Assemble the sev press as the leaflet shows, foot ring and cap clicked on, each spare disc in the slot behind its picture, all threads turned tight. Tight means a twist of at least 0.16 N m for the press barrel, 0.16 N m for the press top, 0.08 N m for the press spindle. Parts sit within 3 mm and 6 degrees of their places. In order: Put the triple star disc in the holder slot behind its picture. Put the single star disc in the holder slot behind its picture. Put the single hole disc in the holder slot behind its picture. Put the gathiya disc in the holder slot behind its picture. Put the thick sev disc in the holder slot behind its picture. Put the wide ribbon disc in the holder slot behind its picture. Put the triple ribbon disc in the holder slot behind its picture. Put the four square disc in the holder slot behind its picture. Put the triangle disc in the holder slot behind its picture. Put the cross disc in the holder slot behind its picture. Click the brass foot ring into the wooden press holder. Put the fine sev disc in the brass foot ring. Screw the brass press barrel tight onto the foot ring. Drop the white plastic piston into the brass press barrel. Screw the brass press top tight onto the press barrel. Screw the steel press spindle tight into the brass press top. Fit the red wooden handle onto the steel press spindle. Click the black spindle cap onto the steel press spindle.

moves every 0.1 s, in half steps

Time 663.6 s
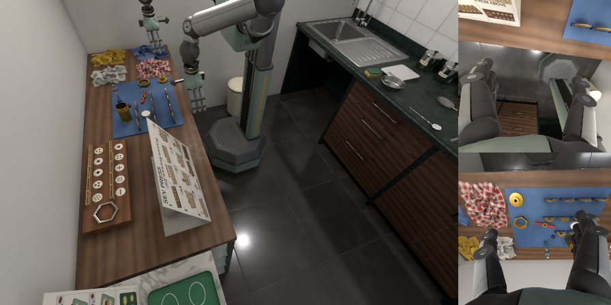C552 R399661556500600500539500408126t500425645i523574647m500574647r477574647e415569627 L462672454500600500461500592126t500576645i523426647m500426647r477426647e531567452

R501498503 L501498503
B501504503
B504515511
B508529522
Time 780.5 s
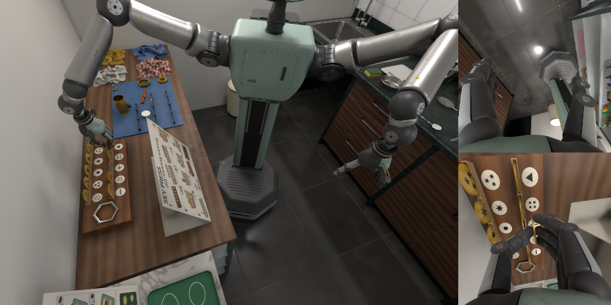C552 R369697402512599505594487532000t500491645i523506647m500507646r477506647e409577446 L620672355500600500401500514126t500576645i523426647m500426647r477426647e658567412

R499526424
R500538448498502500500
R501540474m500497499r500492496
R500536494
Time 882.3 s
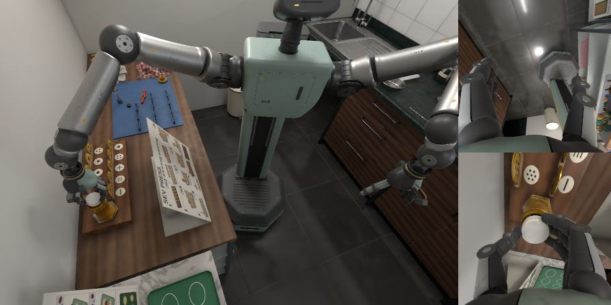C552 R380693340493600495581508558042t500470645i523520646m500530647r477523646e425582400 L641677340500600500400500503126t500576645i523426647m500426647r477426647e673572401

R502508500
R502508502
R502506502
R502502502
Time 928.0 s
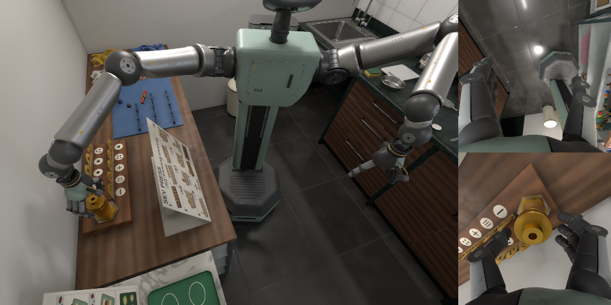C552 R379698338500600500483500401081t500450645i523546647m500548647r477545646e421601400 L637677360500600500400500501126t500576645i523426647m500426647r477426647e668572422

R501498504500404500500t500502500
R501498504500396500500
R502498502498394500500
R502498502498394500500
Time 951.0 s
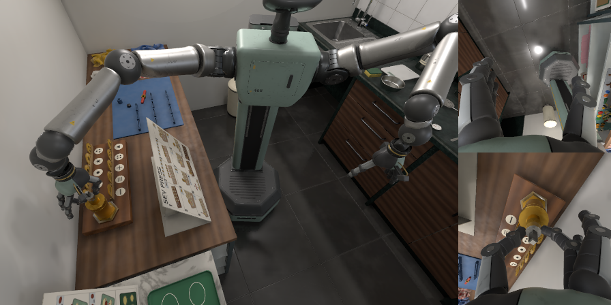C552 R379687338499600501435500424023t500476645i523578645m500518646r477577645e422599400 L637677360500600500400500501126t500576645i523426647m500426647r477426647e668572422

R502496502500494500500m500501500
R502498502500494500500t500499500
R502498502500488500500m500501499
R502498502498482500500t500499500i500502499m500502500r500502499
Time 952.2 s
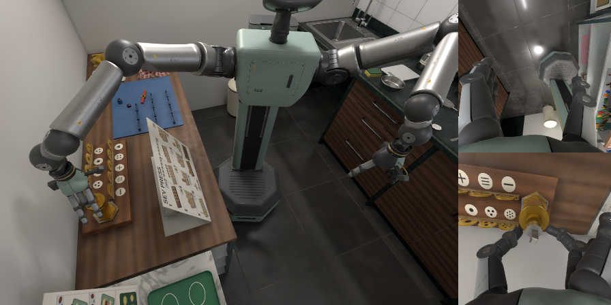C552 R380688338500600501557500418039t500470645i523601630m500527646r477599633e424593401 L637677360500600500400500501126t500576645i523426647m500426647r477426647e668572422

R502498500498396500500
R502498502498394500500
R502498502498396500500i500501500
R502498502498398502500
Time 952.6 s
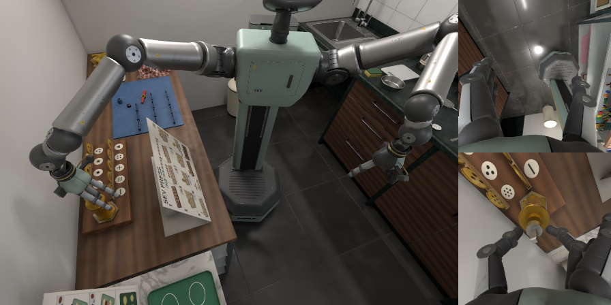C552 R380688338501600500597500475039t500470645i523603629m500527646r477599632e427589400 L637677360500600500400500501126t500576645i523426647m500426647r477426647e668572422

R502498502500396502500
R502498502500396500500
R500498502498394500500
R499498504498396500500
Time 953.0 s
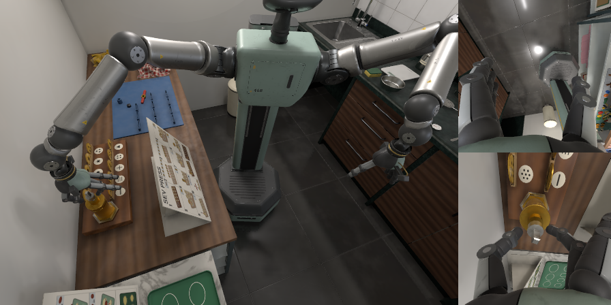C552 R380688338500600500586500552039t500470645i523603629m500527646r477599632e430586399 L637677360500600500400500501126t500576645i523426647m500426647r477426647e668572422

R501498504498396500500
R502498502500398500500
R502498502500396500500e506504491
R502498502498396500500
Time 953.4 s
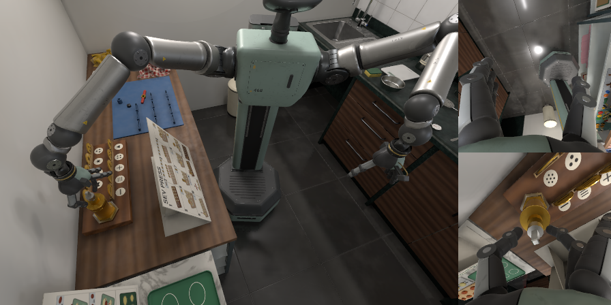C552 R380688338500600500513500599039t500470645i523603629m500527646r477599632e433585397 L637677360500600500400500501126t500576645i523426647m500426647r477426647e668572422

R500498502498394500500e498504498
R502496502500394500500
R502496502498394500500e498504498
R502498502498396500500e496504499
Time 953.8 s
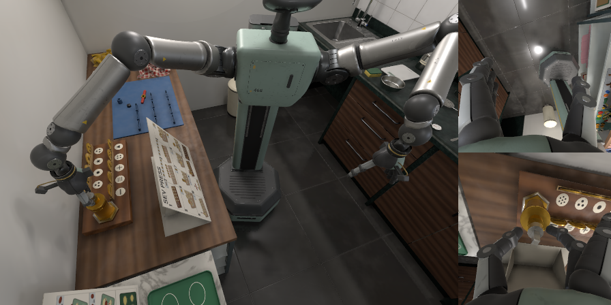C552 R380688338500600500438500578039t500470645i523603629m500527646r477599632e433585396 L637677360500600500400500501126t500576645i523426647m500426647r477426647e668572422

R502498502500410500500
R502498502500428500500e501506496
R502498502500456500500
R500496502500484500500
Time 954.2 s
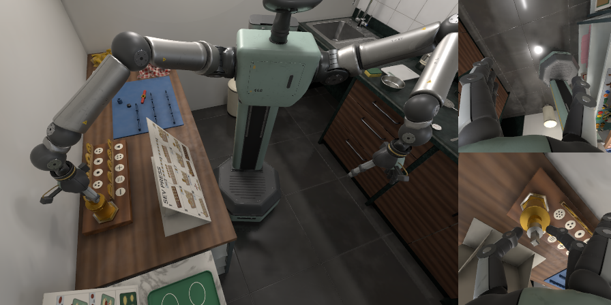C552 R380688338500600500410500543039t500470645i523603629m500527646r477599632e433585396 L637677360500600500400500501126t500576645i523426647m500426647r477426647e668572422

R502496502500496500500
R502498502
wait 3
R500500502
hold
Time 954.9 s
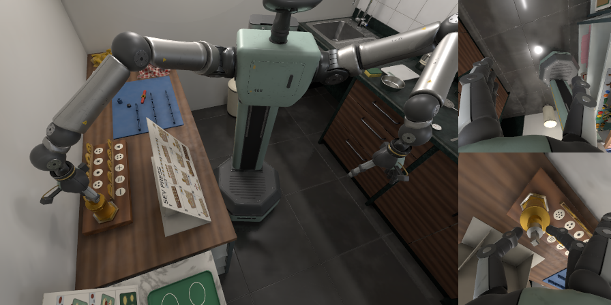C552 R380688338500600500409500542039t500470645i523603629m500527646r477599632e433585396 L637677360500600500400500501126t500576645i523426647m500426647r477426647e668572422

hold
Rr500503497
R502496502500502500500t500503500m500497500
R502496502500506500500t500507500m500493500
R502496502498508500500t500510500m500490500
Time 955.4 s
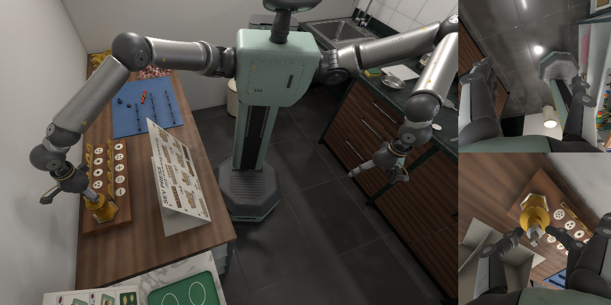C552 R379688338500600500410500544034t500473645i523603629m500525646r477599633e433585396 L637677360500600500400500501126t500576645i523426647m500426647r477426647e668572422

R502496502498508500500t500502500m500498500
R501496504500510500500t500505499i500498502m500493498r500502498
R501498504502514500500t500507498i500495504m500488496r500499501
R502498502500526500500t500508497i500492506m500486495r500496503
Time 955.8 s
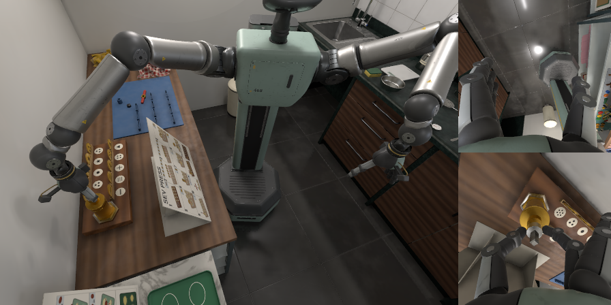C552 R379688338500600500414500551024t500478644i523601631m500520646r477598634e433585397 L637677360500600500400500501126t500576645i523426647m500426647r477426647e668572422

R504498503500544500500t500509497i500494505m500486495r500494504
R504498503500572500500i500494505r500494504
R502496502500596500500i500493505r500493504
R504496501502608500500r500493504
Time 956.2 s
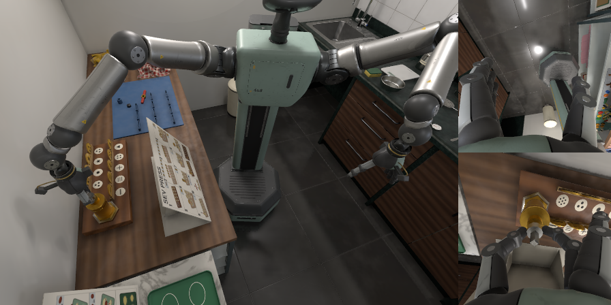C552 R379688338500600500452500587023t500479644i523592638m500519646r477590638e431585399 L637677360500600500400500501126t500576645i523426647m500426647r477426647e668572422

R504496501502608500500r500493504
R504496501500608502500i500495503r500493504
R504496501500608502500i500495503r500493504
R504496501500608500500
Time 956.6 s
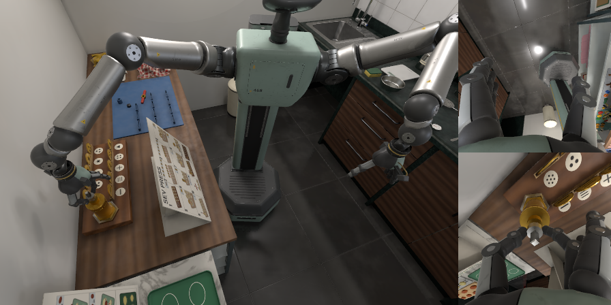C552 R379688339500600500532500595023t500479644i523586641m500519646r477582643e427588401 L637677360500600500400500501126t500576645i523426647m500426647r477426647e668572422

R502496498500608500500
R502496498502610500500i500498501r500498501
R502496498500612500500
R502496498500610500500
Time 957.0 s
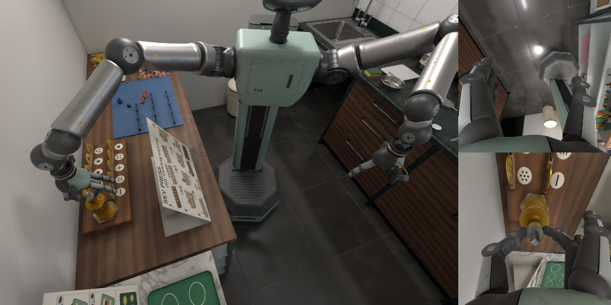C552 R379688339500600500592500540023t500479644i523583643m500520646r477579645e424592401 L637677360500600500400500501126t500576645i523426647m500426647r477426647e668572422

R502496498500610500500i500498501
R503496496500608500500
R503496496500608500500
R500496498502608500500
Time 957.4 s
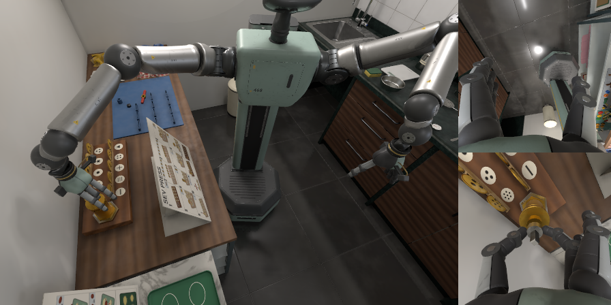C552 R380688339500600500591500459023t500479644i523582644m500519646r477579645e422597401 L637677360500600500400500501126t500576645i523426647m500426647r477426647e668572422

R500496498502610500500
R500496498500608502500e499512494
R500496498500610502500
R498496500500610502500e505500493
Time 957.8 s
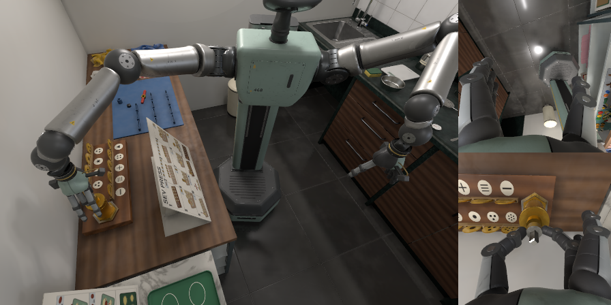C552 R380688338500600501531500405023t500478644i523582644m500518646r477579645e421600401 L637677360500600500400500501126t500576645i523426647m500426647r477426647e668572422

R498496500500608500500
R500496500500588500500e505500495
R500496502500562502500
R500496502500532502500
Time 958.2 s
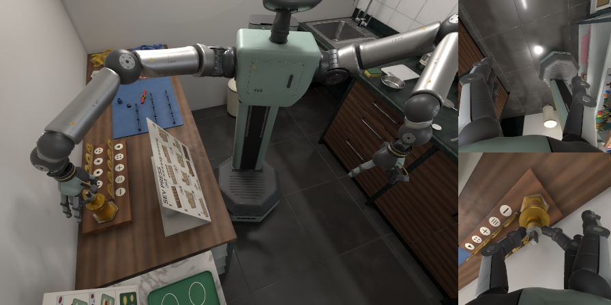C552 R380688338501600500470501405023t500478645i523582644m500518646r477579645e421600401 L637677360500600500400500501126t500576645i523426647m500426647r477426647e668572422

R500496502500510500500
R500496502
hold
Rt500507498i500499500m500491497
R500496502498496500500t500502499m500497499
